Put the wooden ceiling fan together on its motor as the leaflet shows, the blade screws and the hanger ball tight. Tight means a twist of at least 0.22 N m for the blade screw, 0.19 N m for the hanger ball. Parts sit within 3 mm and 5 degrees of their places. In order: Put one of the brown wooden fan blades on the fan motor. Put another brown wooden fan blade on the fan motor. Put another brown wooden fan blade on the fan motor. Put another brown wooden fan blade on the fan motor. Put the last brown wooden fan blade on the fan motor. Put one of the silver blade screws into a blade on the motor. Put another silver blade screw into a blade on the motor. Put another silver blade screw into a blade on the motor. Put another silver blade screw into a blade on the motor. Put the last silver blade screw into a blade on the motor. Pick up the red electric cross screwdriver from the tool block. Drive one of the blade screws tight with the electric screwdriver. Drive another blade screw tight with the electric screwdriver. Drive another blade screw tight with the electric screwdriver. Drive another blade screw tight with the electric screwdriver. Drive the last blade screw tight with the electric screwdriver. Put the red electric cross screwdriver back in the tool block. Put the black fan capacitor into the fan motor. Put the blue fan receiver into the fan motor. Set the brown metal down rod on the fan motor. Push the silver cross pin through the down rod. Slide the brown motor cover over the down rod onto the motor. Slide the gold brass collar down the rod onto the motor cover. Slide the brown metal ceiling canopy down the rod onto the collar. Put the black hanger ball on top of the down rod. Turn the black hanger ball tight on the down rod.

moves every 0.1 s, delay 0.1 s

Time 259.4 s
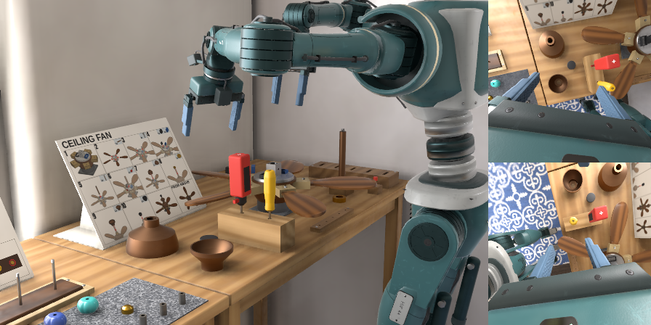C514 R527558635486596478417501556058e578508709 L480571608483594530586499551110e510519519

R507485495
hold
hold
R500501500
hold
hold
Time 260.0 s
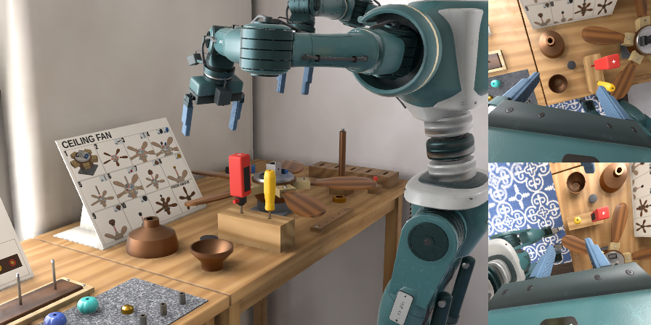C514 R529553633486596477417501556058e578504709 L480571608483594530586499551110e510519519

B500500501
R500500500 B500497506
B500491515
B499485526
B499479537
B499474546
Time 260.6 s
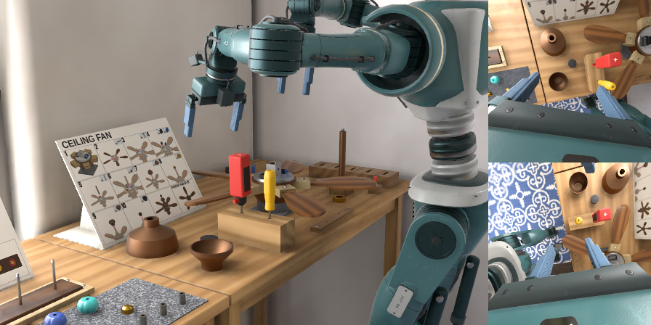C514 R530553633487596477415501553058e576504710 L482571605482594530584499555110e515519517

B500470553
B500467558
B500465562
B500464563
B500464563
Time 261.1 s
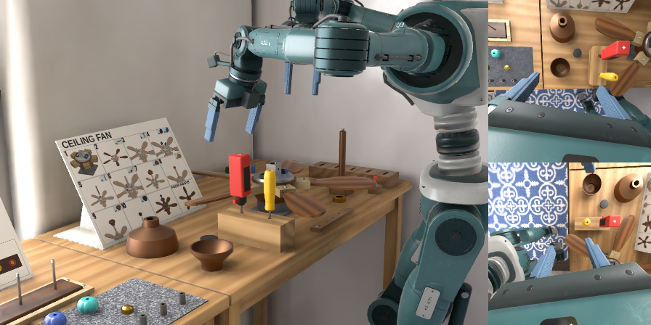C514 R535553629492596475406501535058e565504714 L493571593476594525571499570110e543519513

B500466560
B499469555
B499473548
B499477541
B500482532
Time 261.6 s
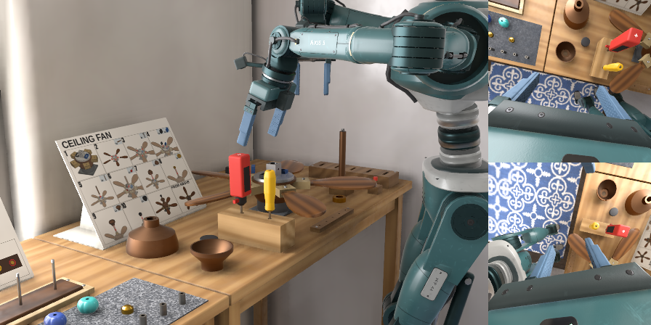C514 R541553627497596474401501514058e552504716 L508571582471594520555499584110e574519515

B500488521
B500495509
hold
hold
hold
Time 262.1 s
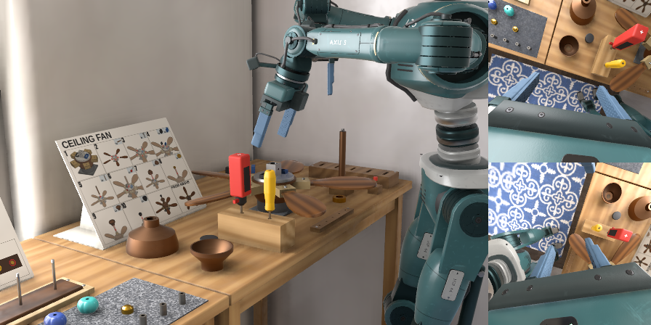C514 R543553626499596473400501507058e548504716 L513571580470594518549499587110e583519517

hold
hold
R500502500 L500502500
R500507500e500507500 L500507500e500507500
R500513500e500513500 L500513500e500513500
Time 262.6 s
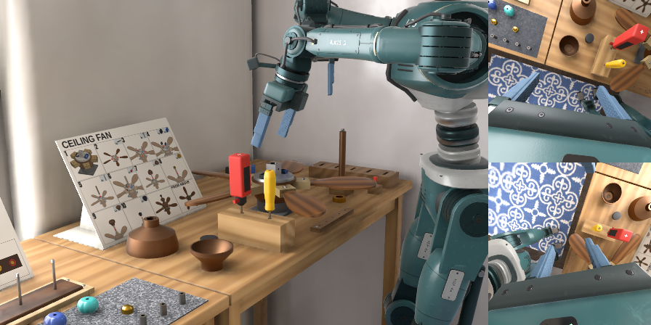C514 R543553626499596473400501507058e548504716 L513571580470594518549499587110e583519517

R500517500e500518500 L500518500e500518500
R500521500e500521500 L500521500e500520500
R500526500e500524500 L500526500e500523500
R500528500e499525500 L500527500e500524500
R500523500e500521500 L500523500e500521500
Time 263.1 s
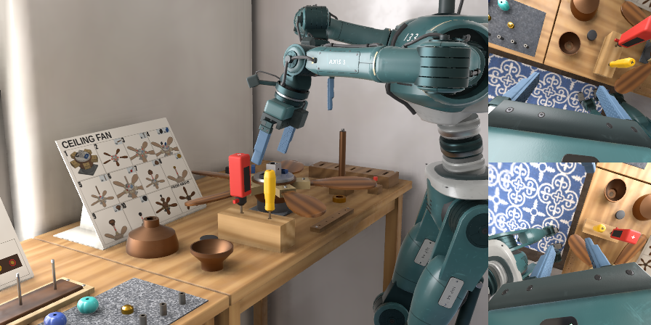C514 R543563626499596473400501507058e547514716 L513581580470594518549499587110e583529517

R500519500e500520500 L500519500e500520500
R500520500e500521500 L500520500e500521500
R499520500e500520500 L500520500e500521500
R499520500e500520500 L500521500e500520500
R500519500e500519500 L500520500e500520500
